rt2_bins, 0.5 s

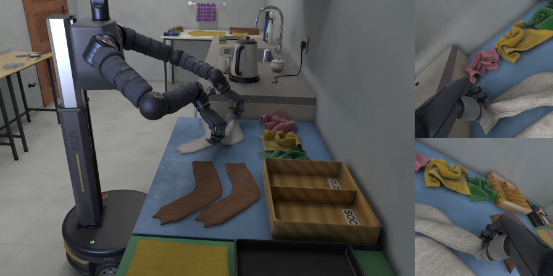R 507 -268 57, 0 0 -100, 71 -71 1, 0, tips 11 50 119, 21 54 124, 2 58 126, -12 50 122, -27 52 109. L 642 -17 55, 0 0 -100, -100 7 0, 0, tips 16 -53 119, 22 -56 126, 4 -49 123, -12 -49 122, -27 -51 110. Base. Camera 291 -1519 670, 13 89 -43, 99 -13 2

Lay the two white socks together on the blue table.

0 99 134 145 128 128 128 255 128 129 128 128 128 128 128 128 128 128 128 128 128 128 128 99 134 146 128 128 128 255 128 128 128 127 129 127 128 128 128 128 128 128 128 128 128 128 128 128
